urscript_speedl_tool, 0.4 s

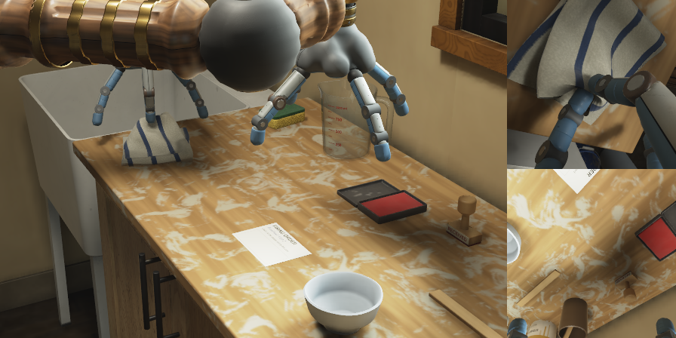R 124 518 1273, 0 100 0, 89 0 46, 195, tips 0 -136 159, 138 0 162, 0 138 162, -138 0 162. L -231 668 1738, 7 91 -40, 13 -40 -90, 0, tips 0 9 178, 116 0 177, 0 -11 178, -115 0 177. Camera 1635, 0 42 91, 100 1 0

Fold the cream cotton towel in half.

speedl(in_tool([0.001, 0.000, 0.000, 0.00, 0.00, 0.00]), a=5) # right
rq_move(0) # right
set_thumb([0.000, 0.000, 0.000]) # right
set_index([0.000, 0.000, 0.000]) # right
set_middle([0.000, 0.000, 0.000]) # right
set_ring([0.000, 0.000, 0.000]) # right
speedl(in_tool([-0.023, 0.006, -0.003, 0.00, 0.00, 0.00]), a=5) # left
rq_move(255) # left
set_thumb([0.000, 0.000, 0.000]) # left
set_index([0.000, 0.000, 0.000]) # left
set_middle([0.000, 0.000, 0.000]) # left
set_ring([0.000, 0.000, 0.000]) # left
